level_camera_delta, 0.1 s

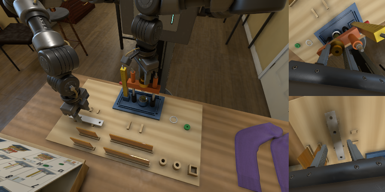R -255 569 328, 0 100 0, 27 0 96, 53. L 10 438 426, -2 100 0, -47 -1 88, 35. Base. Camera 1442, 2 80 61, 100 -2 0

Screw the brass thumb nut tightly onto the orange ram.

R500500500500500500500 L500500500500500500487 B500500500
